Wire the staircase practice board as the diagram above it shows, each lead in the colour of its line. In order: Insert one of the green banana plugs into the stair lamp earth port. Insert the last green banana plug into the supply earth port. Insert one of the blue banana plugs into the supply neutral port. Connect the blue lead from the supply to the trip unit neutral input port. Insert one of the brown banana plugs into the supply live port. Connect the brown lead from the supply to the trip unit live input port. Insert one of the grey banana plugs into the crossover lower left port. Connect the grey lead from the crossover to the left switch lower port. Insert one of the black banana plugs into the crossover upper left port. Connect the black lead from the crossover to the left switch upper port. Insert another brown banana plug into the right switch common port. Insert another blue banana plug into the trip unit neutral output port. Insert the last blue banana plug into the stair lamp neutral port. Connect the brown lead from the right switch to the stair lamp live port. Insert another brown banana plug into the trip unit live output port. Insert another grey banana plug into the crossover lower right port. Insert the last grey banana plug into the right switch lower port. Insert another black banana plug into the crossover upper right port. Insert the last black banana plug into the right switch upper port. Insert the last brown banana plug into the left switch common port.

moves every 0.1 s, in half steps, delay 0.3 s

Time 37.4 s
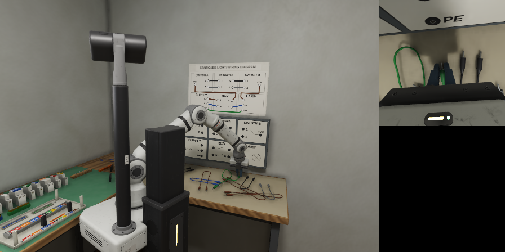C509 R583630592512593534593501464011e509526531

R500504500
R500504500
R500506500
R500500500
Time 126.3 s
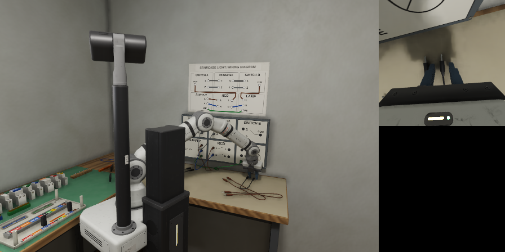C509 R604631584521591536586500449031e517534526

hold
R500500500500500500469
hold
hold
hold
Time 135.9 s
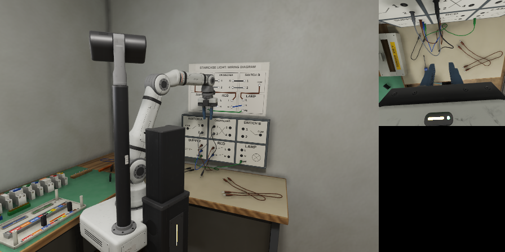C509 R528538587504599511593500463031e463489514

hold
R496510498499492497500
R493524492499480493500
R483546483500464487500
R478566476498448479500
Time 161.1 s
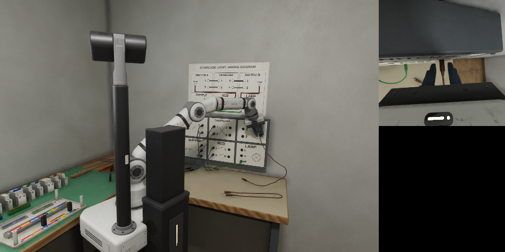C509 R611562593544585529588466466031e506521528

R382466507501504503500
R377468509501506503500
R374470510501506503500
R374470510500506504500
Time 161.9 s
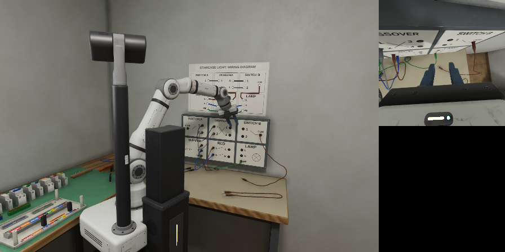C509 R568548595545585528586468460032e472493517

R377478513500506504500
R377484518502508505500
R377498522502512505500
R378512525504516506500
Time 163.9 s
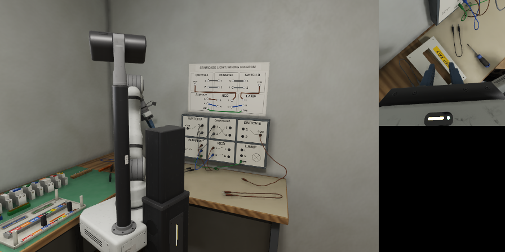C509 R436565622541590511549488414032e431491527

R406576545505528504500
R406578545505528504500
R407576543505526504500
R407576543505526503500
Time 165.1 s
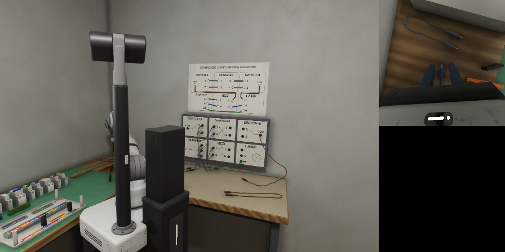C509 R376615649538593496491499400032e396545571

R500508500502500501500
hold
hold
hold
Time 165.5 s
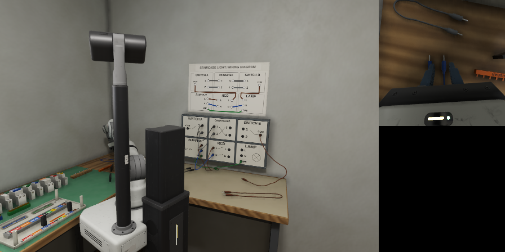C509 R371624652537593495486500401032e393556574

R498506499
R497512497
R496518494
R496522494
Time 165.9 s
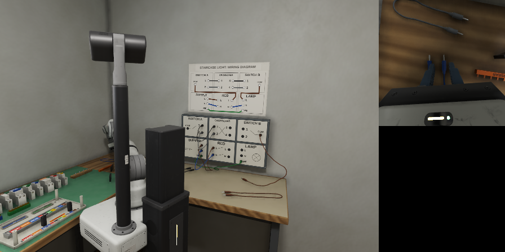C509 R371625652537593495486500401032e393556574

R497524497
R498524499
R498520499
R500512500
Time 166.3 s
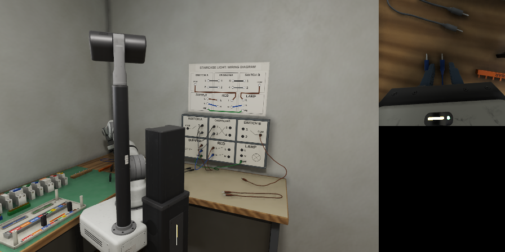C509 R370629651537593495486500401032e393556573

R500504500
R500502500500500500468
hold
hold
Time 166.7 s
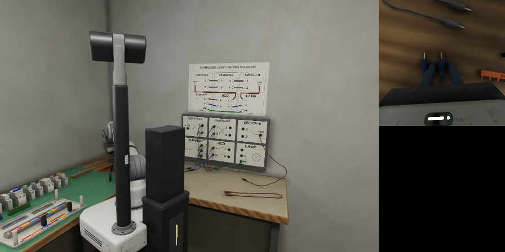C509 R370632650537593495486500401032e392558574

hold
hold
hold
R502502501
hold
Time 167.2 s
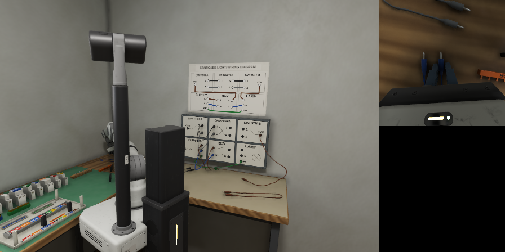C509 R370632650537593495486500401012e392558574

hold
R502500501
R502498501
R502490501500498500500
R502480501500496500500
R502470501502494501500
R504462502504490502500
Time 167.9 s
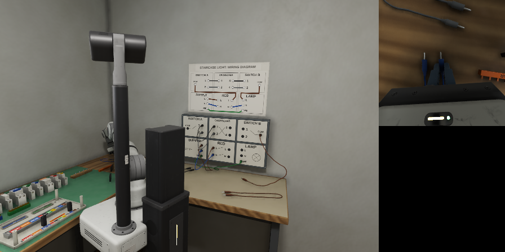C509 R370632650537593495486500401010e392558574

R505450504504484502500
R505442504504480502500
R506434507506476501500
R508426506508472502500
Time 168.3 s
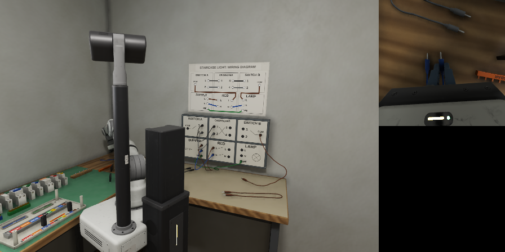C509 R370627651537593498491501400010e393552572

R510414507508468502500
R510404507508466502500
R510396507509464500500
R510388507512460499500
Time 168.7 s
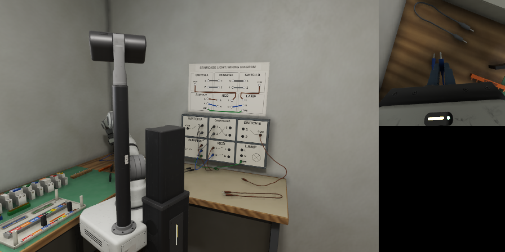C509 R372613652535593509509506401010e396539567

R510380507512456497500
R511376505513454495500
R512376503514456493500
R511376501514456493500
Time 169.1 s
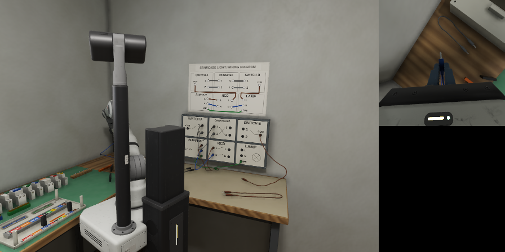C509 R374590654530592525537513408010e401522558

R514380498514460493500
R520386494512464492500
R529396489512468492500
R537406482510472493500
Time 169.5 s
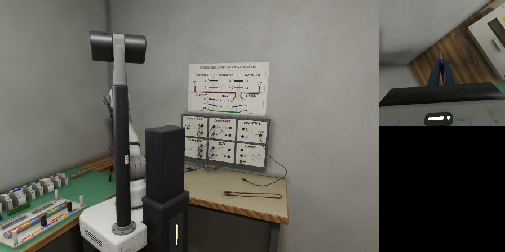C509 R376563655522587544566520428010e407508547

R544414476509476495500
R550422473506480496500
R559432468504484495500
R567442465503488495500
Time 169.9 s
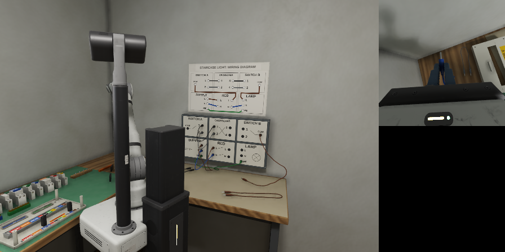C509 R382540652514582556583521448010e415498536

R576454460500492496500
R585462455499496497500
R594470453496498498500
R601478450495500497500
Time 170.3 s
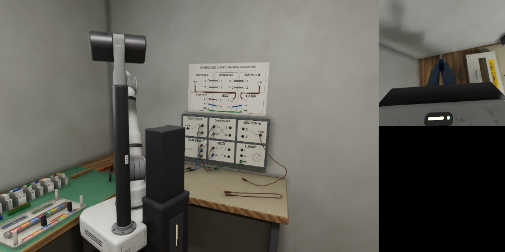C509 R395524646509579561590520461010e424491524

R607488446495504497500
R610494443492506498500
R613494442492508498500
R614494445492508498500
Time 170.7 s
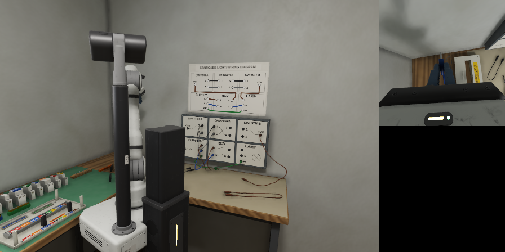C509 R415517636509580560591518463010e433486511

R614494445492506498500
R615496443492506498500
R615496443492508498500
R613494442491508496500
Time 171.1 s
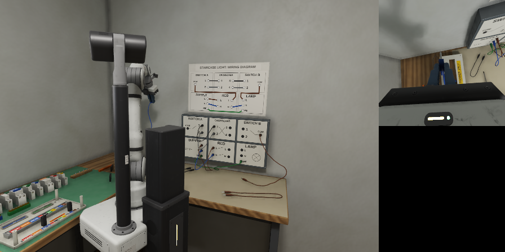C509 R440516624512583555589515458010e438484499

R612494444491508496500
R614494445492508498500
R616494446492508498500
R615494443493508497500
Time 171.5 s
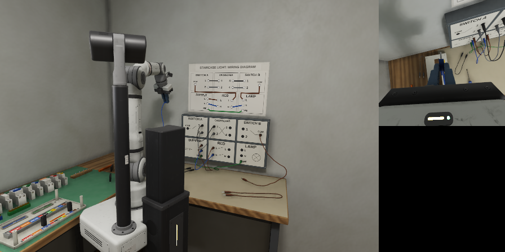C509 R465515611515585550587512453010e439483492

R613496447493506497500
R612500448493506497500
R608508453493506497500
R603516458493504497500
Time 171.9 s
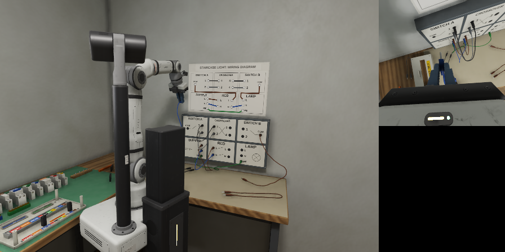C509 R490514599519588544585508448010e440483491

R596526463495504497500
R593536470495502497500
R586544476
R582552481496498498500
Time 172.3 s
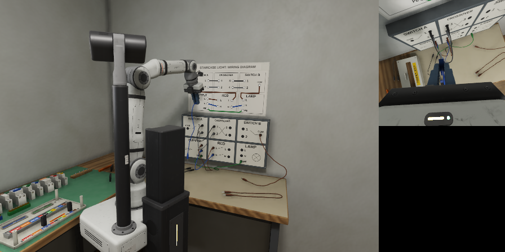C509 R514515588522589539583504445010e444483495

R575562486496498498500
R567572494496496498500
R560582499496494498500
R553590505498494499500
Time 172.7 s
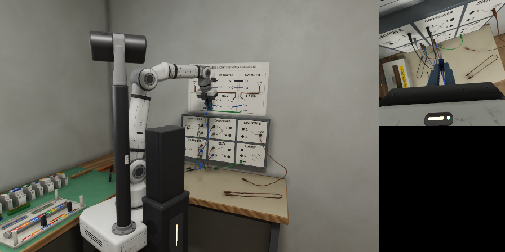C509 R533525583523590537583502445010e451485500

R544600514498494499500
R537608519498492499500
R533612524497490501500
R530612525499490502500
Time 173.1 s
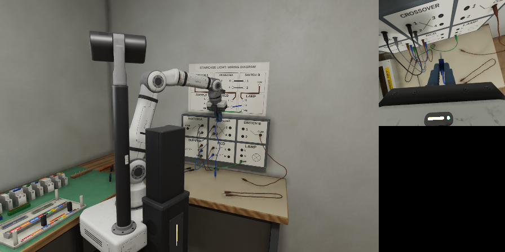C509 R547543583522591536585500448010e460487505

R529608529500492500500
R525600531498492499500
R521590532497492501500
R520582529499494502500
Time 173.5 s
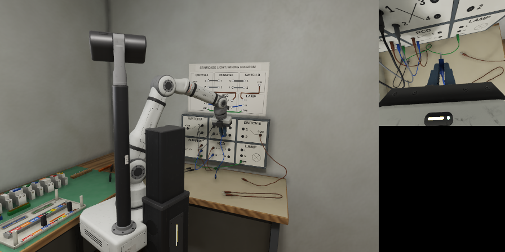C509 R555567588519592536589500454010e471492512

R516574527500494500500
R514566526498494499500
R511556525
R509548524499498502500
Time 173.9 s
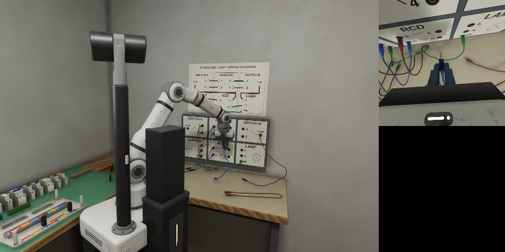C509 R560588594516592535591500459010e482499521

R508536521500498500500
R508528517500498500500
R505518513500498500500
R506512511
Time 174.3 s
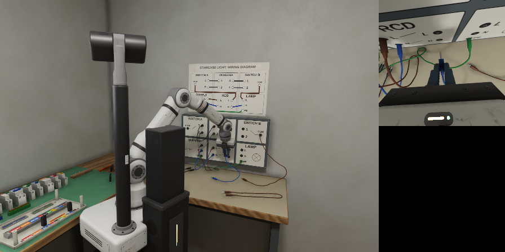C509 R562601600515593535592500462010e488505527

R505506509
R502502505
hold
hold
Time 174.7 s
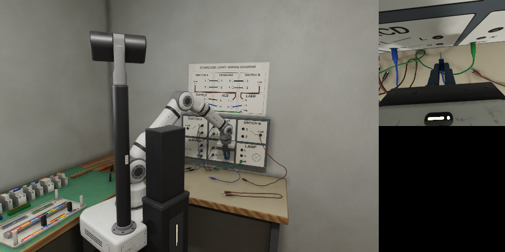C509 R564606603514593535593500463010e491509530

hold
hold
hold
hold
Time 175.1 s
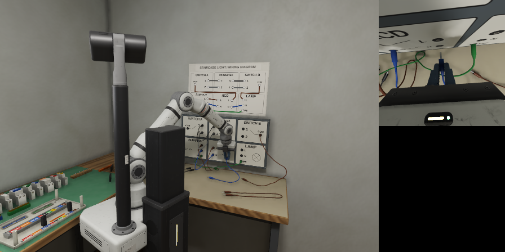C509 R564606604514593535593500463010e491509531

hold
hold
hold
R500500504
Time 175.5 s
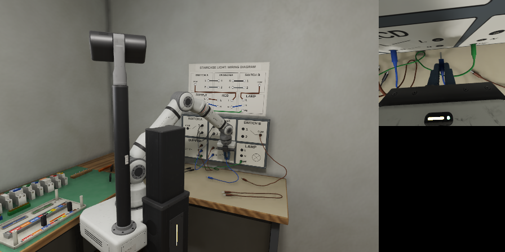C509 R564606604514593535593500463010e491509531

R503502508
R505502513
R506502516
R507500519
R507500519
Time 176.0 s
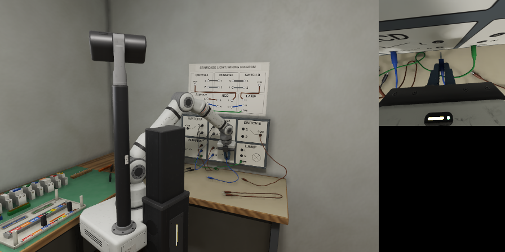C509 R565606605514593535593500463010e492510531

R507500519
R509500519
R509500519503500499500
R509500519
